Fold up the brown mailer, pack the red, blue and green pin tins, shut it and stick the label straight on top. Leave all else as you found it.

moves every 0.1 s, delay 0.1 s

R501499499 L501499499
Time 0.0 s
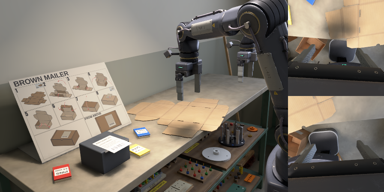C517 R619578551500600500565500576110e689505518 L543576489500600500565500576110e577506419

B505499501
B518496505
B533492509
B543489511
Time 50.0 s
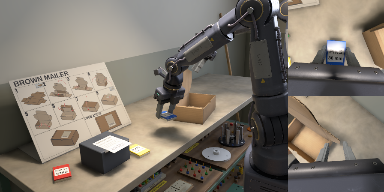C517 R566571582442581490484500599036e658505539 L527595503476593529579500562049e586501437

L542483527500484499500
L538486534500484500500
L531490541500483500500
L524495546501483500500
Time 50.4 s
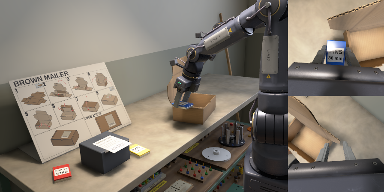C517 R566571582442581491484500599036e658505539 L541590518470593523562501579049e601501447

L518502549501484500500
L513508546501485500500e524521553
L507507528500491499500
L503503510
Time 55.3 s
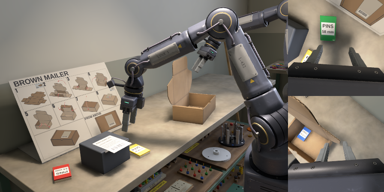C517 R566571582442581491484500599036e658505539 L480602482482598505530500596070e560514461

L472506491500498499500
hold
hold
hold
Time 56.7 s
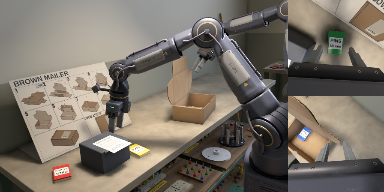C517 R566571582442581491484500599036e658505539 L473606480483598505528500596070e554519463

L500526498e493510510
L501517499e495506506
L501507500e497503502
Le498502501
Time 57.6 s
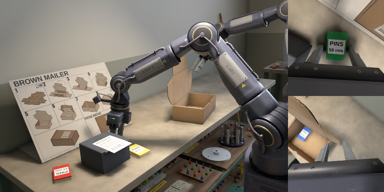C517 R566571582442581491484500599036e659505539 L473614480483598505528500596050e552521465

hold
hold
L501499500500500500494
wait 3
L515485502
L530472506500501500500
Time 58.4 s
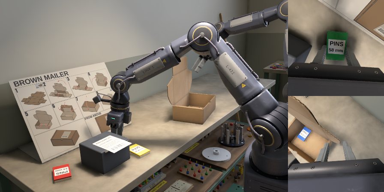C517 R566571582442581491484500599036e659505539 L473614480483599505528500596049e554520465

L542471509500502500500
L547478510500503500500
L549484511500503500500
L550486511499503500500
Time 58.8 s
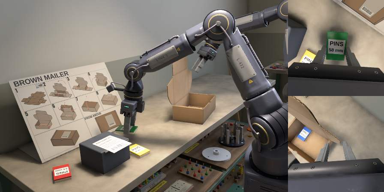C517 R566571582442581491484500599036e658505539 L490603484483598506531500595049e569509460

L551487512499503500500
L551487513500503499500
L549488514500503499500e533490488
L548488514
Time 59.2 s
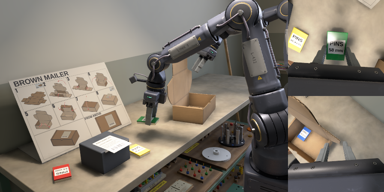C517 R566571582442581490484500599036e658505539 L511598490483598506535500594049e584504454

L549489516500502500500
L548489518500503500500
L546491522500503500500
L545492526500503499500
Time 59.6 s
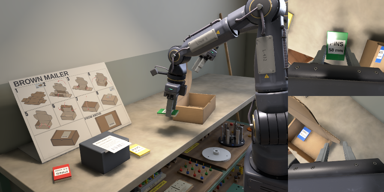C517 R566571582442581490484500599036e658505539 L531594498483598507538500592049e596501449

L540494530500503499500
L537495535500503500500e521504516
L535496539500503500500e520507522
L533498541501503500500e517508524
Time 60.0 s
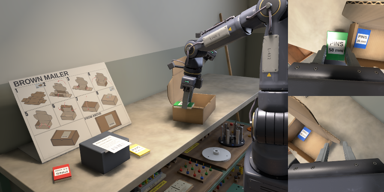C517 R566571582442581491484500599036e658505539 L547591511484598507542501591049e605503455

L531500543501503500500e514510526
L529502542501503500500e513512527
L528504542500503499500
L526504540
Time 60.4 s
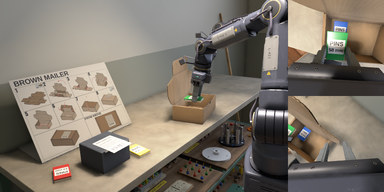C517 R566571583442581491484500599036e658505539 L560592530484598508546501589049e611508466

L516503524501501500500
L506501508501501500500
L500499499
hold
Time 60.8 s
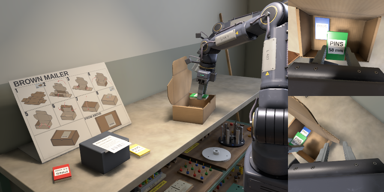C517 R566571583442581491484500599036e658505539 L565593539485599508547500588049e612510470

L500499499
hold
L500499498
hold
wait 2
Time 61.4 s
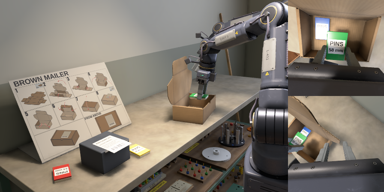C517 R566571583442581490484500599036e658505539 L565593539485599508547500588049e612510470

L500519500
L500538500
L501546499
L502538499
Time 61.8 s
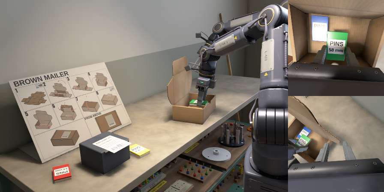C517 R566571583442581490484500599036e658505539 L565606539485599508547500588049e612513475

L502526498
L500513498501500500510
L500505498500500500506
L500501499500500500500
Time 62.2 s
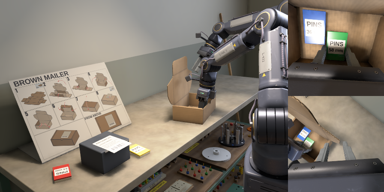C517 R566571583442581491484500599036e658505539 L565613539485599508547500588049e611515478

hold
hold
hold
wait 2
L500476499e504495491
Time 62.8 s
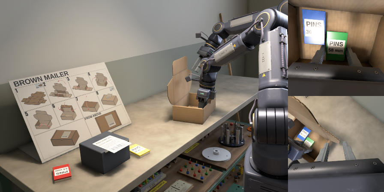C517 R566571583442581490484500599036e658505539 L565614539485599508547500588055e611515478

L499454497500500500515e504489481
L491449490501501501500
L480461481501502501500
L468472472502504502500
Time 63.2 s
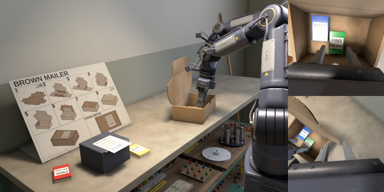C517 R566571583442581490484500599036e658505539 L561596535484598509548500587065e610509469

L462483467502506502500
L459488463503506503500
L458489463503506503500
L458490462503506503500e478490471
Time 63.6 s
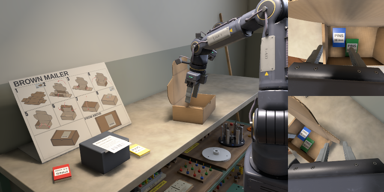C517 R566571583442581490484500599036e658505539 L547590523482597514555498584070e601503455

L458491463503506503500e478493473
L458492463503506503500e477495471
L458492463503506503500e476497471
L458492463503506503500e477498472
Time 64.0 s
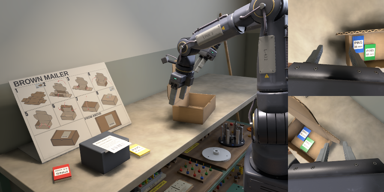C517 R566571582442581490484500599036e658505539 L527586505480596521563497577070e591501443

L459492464503506503500
L458492463503506503500
L458493464502506503500
L457494463502506503500
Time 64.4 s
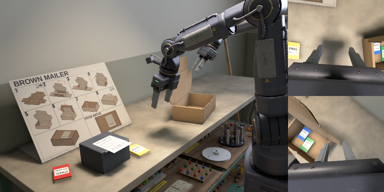C517 R566571582442581491484500599036e658505539 L510584490478594527570496571070e583501432

L457494463503506503500
L459495464503506503500
L458495464503506503500
L458496466503506503500
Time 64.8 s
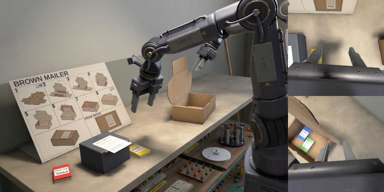C517 R566571582442581491484500599036e658505539 L494582477477592532576496565070e575503429

L457497465503506503500e475508513
L457498464503506503500
L458499465503506503500
L458500464503506503500
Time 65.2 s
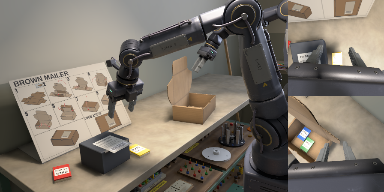C517 R566571582442581491484500599036e658505539 L476581462477590538581496558070e563507434

L457500464503506503500
L457501464503506503500
L457502465503506503500
L457506465503506503500
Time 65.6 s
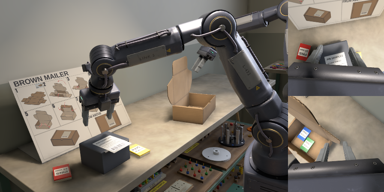C517 R566571582442581491484500599036e658504539 L456581446478587544587497549070e545518433

L458511467503506503500
L460521471503506503500
L465531477503505504500
L473542485503505504500
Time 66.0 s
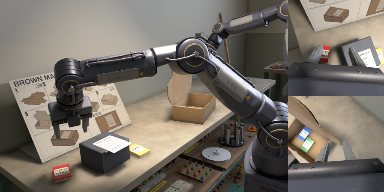C517 R566571582442581491484500599036e658504539 L439590433479584550591498541070e527538425

L481544493503505503500
L490529498502504502500
hold
L501499500
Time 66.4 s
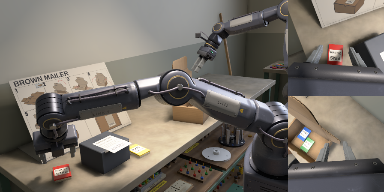C517 R565571582442581491484500599036e658504539 L434603431480582554593500536070e521550421

hold
hold
hold
L502498501e500499505
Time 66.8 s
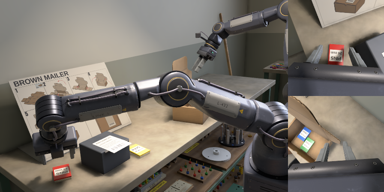C517 R566571582442581491484500599036e658504539 L434603431480582553593500536070e521549421

Le500499505
L502498502
hold
hold
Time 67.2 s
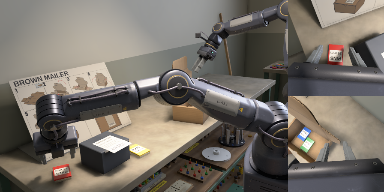C517 R566571582442581491484500599036e658504539 L434603432480582553593500536070e521549423

hold
L502513500
L503525501
L502526501
L501516500
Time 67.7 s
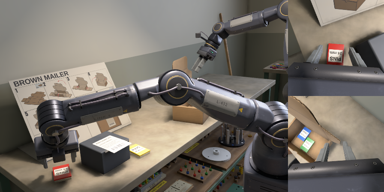C517 R565571582442581491484500599036e658504539 L435610432480582553593500536070e521550423

L501507499
L502502500
hold
L501498500500500500475
